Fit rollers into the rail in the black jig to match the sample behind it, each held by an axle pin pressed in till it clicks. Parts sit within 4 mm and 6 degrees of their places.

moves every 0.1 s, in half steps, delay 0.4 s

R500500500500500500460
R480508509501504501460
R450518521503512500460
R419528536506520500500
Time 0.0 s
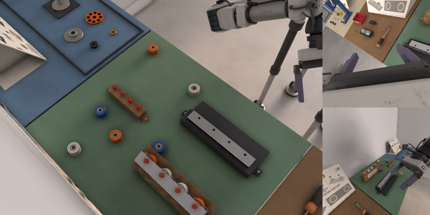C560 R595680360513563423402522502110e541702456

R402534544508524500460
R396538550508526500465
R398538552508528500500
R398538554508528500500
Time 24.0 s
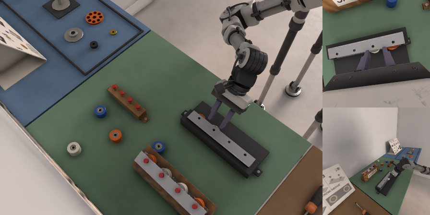C560 R530732372461583461429500571043e557726476

R416446464497498503500
R417450465497500503500
R429468468497500503500
R444488471497500503500
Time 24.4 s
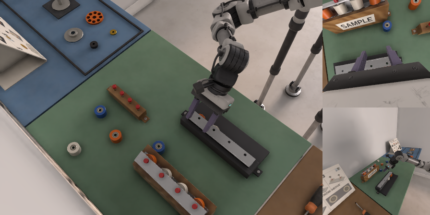C560 R513721365460582459429500570057e549716469

R469500484
R487500493
hold
hold
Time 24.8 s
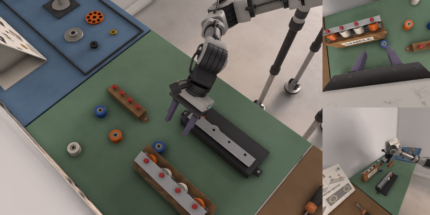C560 R498713358459581458428501570057e543706462

hold
B502498500
B506492500
B513484500
B520475500
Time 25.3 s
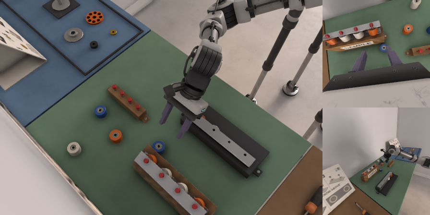C560 R495713357459580457429500570057e542704460

B526467500
B530462501
B532460501
B532460500
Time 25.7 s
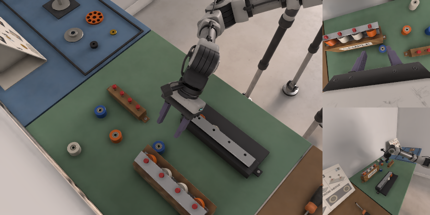C560 R492712358458580457429500570057e539704461

B531461500
B528465500
B523471501
B516479500
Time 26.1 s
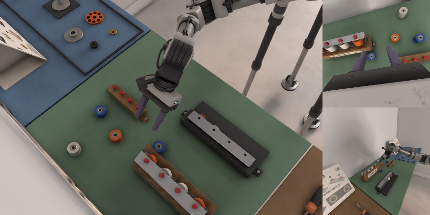C560 R477713363459580457428500570057e522704467

B509488500
R503498500
hold
hold
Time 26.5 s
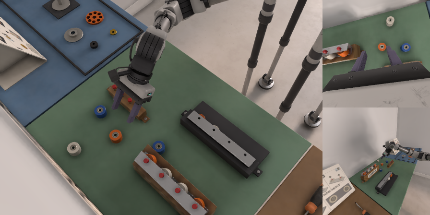C560 R457713371459580457428501570057e505704474

hold
hold
hold
hold
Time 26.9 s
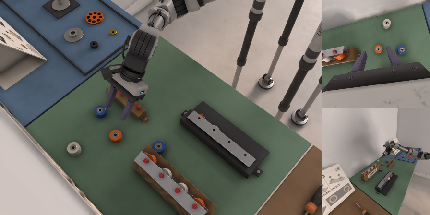C560 R454713372459580457428501570057e501705475

R503522503
R506548503
R506572503
R504578498
R500570497499500501500
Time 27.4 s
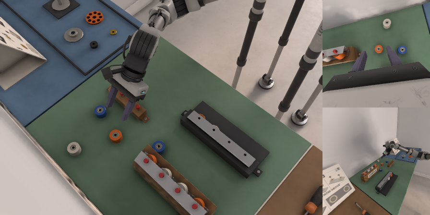C560 R455713372459580457428500570057e502705475

R496554496
R497530497
R499512499
hold
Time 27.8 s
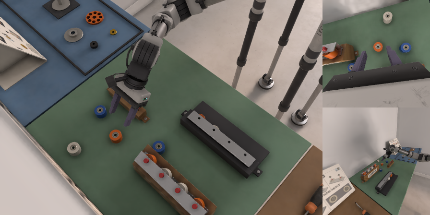C560 R455725372459580457428500570057e505711477

hold
hold
R493520493500498500500
R486540489
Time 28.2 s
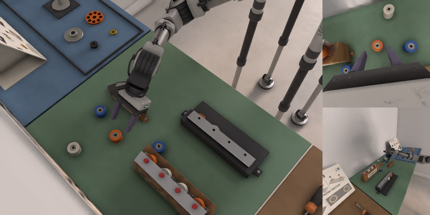C560 R455732372458580457429500570057e507715478

R481554485
R483548486501500501500
R484542488
R486536489
R491524492
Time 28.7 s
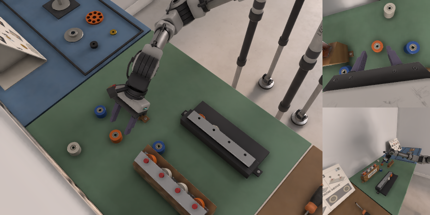C560 R453736371458580456428500569057e507716477

hold
hold
hold
hold
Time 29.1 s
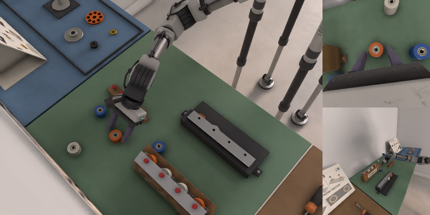C560 R450745368458580457428500569057e508718474

R500500500500500500460
R500500500500500500460
R500500500500500500460
hold
R500500500500500500460
R500500500500500500490
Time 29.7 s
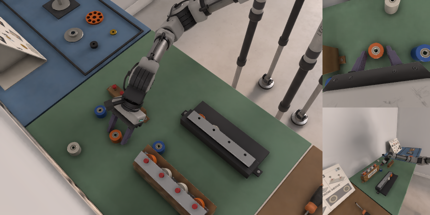C560 R449746368458580457428500569057e509719474

R500496500500500500490
R500476500500500500490
R503454500
R510438501
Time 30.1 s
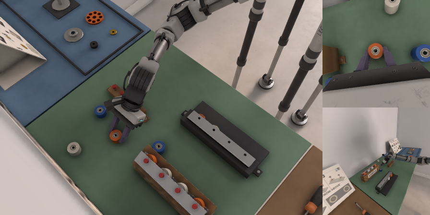C560 R449746368458580457428500569038e509719474

R521434501
R540436505
R560444507
R584460511
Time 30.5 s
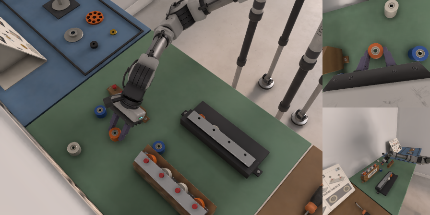C560 R450740368458580457428499569038e507717474

R599476512
R611492512
R615498513
R616500512500502497500
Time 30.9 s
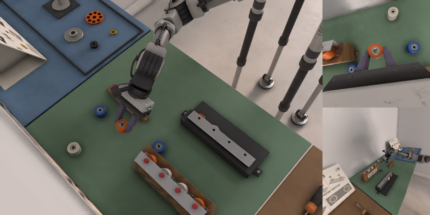C560 R459728369458580457428499569038e506714475

R618500507
R617502502
R617502496500500500500
R616500492
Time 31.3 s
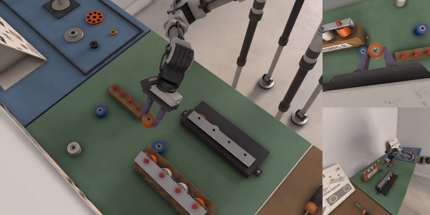C560 R481726371458580457428499569038e508718478

R616500486
R616500481e497494439
R614500476e479460433
R613500472e464428422
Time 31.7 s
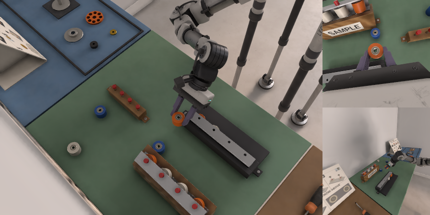C560 R504726372458580457429500570038e511722475

R610500469e466416409
R608500465e478412396
R607502464e493412388
R602516462e506414390
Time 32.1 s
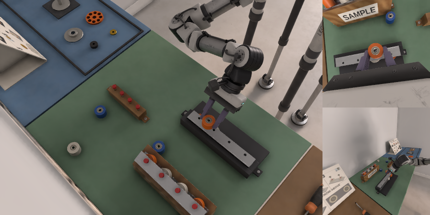C560 R527726368458580457429500570038e510720464

R591532466e518424401
R560546475499500499500e514440433
R528550482e508462466
R505542491e503480489
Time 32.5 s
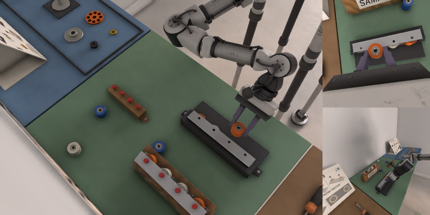C560 R549726361458580457429500570038e505703443

R498526496500500500500e500482494
Re500488497
R500504500
hold
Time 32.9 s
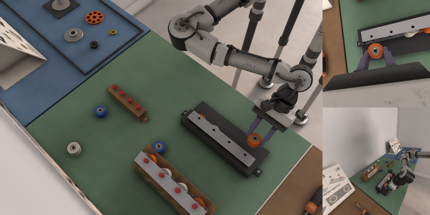C560 R560735356458580457429500570038e508690428

hold
hold
R497508492
R493518482
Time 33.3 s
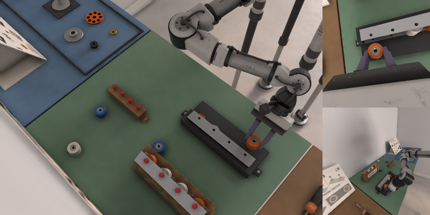C560 R560738356458580457429500570038e508688428

R492526479500502500500
R493524485
R497514492
R497504497
hold
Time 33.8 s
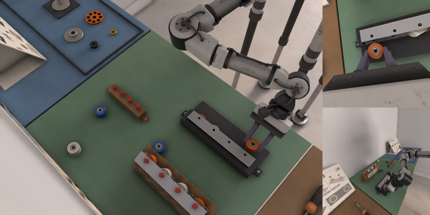C560 R559740353458580457429500570038e508689427

hold
R500502500500500500510
hold
hold
hold
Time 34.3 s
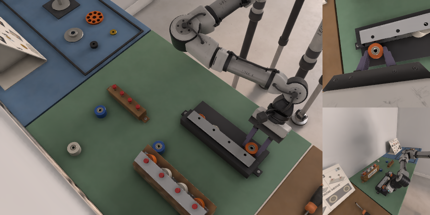C560 R558742352457580458430500571038e509690427

hold
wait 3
R504500504
R514500514
R522500521
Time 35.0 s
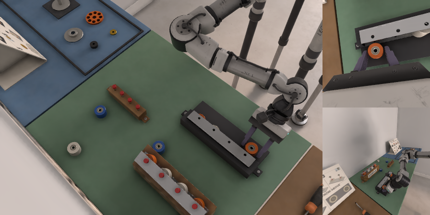C560 R558743352457580458429500571048e509690427

R525498524
R516498518
hold
R501502501
hold
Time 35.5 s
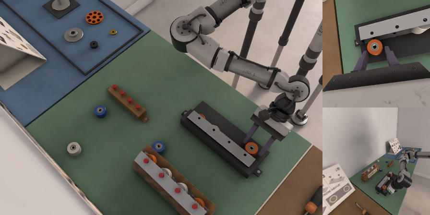C560 R561743354457580458429500571048e509691426

hold
R500500500500500500480
hold
hold
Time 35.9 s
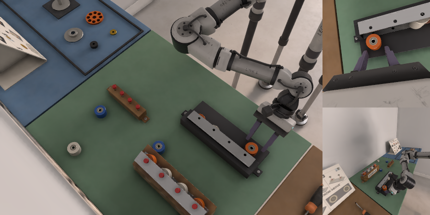C560 R563742356457580458430500571048e510691426

hold
hold
hold
R499500499
R488500489
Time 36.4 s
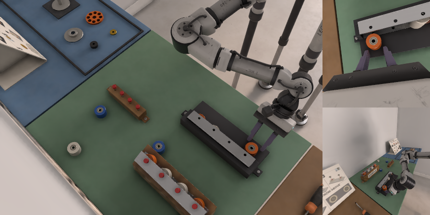C560 R563743356457580458429500571032e510691426

R477500478
R473500471
R475500474
R480500481
R484498488
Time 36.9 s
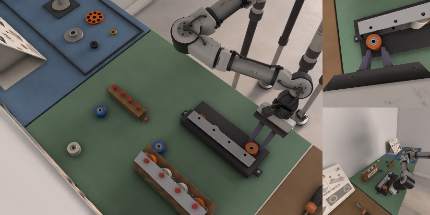C560 R562743356457580458429500571028e510691426

R491500492
hold
hold
hold
